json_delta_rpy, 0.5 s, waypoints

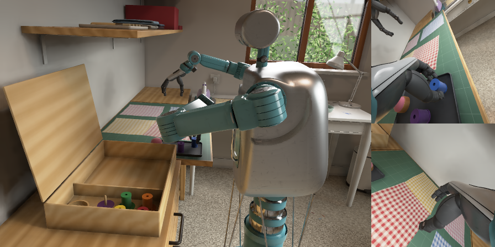R 514 -437 192, 0 0 -100, 97 22 0, 73, tips 15 3 125, 21 91 125, 4 91 125. L 343 -191 44, 0 0 -100, -54 84 0, 40, tips 15 -19 125, 24 -74 126, 6 -74 125. Base. Camera 162 1010 532, 18 -93 -32, -98 -20 4

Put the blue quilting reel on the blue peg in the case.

{"right": {"position": {"x": -0.1, "y": -0.1, "z": 0.4}, "rotation": {"roll": 0.0, "pitch": -0.1, "yaw": 0.0}, "grip": 0.75, "thumb": {"thumb_x": 0.1, "thumb_y": 0.6, "thumb_z": 0.2}, "index": {"index_x": 0.0, "index_y": 0.2, "index_z": 0.0}, "middle": {"middle_x": 0.1, "middle_y": -0.1, "middle_z": 0.0}}, "left": {"position": {"x": 2.1, "y": -1.0, "z": -2.3}, "rotation": {"roll": -0.1, "pitch": -0.2, "yaw": 0.1}, "grip": 0.30, "thumb": {"thumb_x": 0.0, "thumb_y": -7.0, "thumb_z": 0.0}, "index": {"index_x": 0.0, "index_y": 6.0, "index_z": 0.0}, "middle": {"middle_x": 0.0, "middle_y": 5.0, "middle_z": 0.0}}, "base": {"forward": 0.1, "left": -0.1, "turn_left": 0.0}}
